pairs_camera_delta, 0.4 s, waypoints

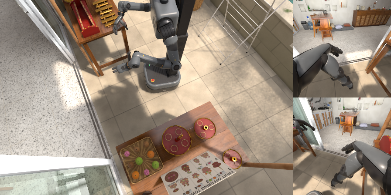R -242 -644 1545, 33 78 53, -87 47 -16, 96, tips 17 -13 122, 29 106 123, 6 107 125, -13 41 67. L -235 -266 1396, -26 -17 95, 87 -47 15, 96, tips 17 13 122, 29 -106 123, 6 -107 125, -13 -41 67. Base. Camera 1335, -3 -37 -93

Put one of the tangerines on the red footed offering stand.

R: position x=-1 y=+1 z=+0 rotation rx=+0.1 ry=+0.0 rz=+0.0 thumb thumb_x=+0 thumb_y=+0 thumb_z=+0 index index_x=+0 index_y=+0 index_z=+0 middle middle_x=+0 middle_y=+0 middle_z=+0 ring ring_x=+0 ring_y=+0 ring_z=+0 | L: position x=+0 y=+1 z=+0 thumb thumb_x=+0 thumb_y=+0 thumb_z=+0 ring ring_x=+0 ring_y=+0 ring_z=+0 | base forward=+20 left=+1 turn_left=+5.2
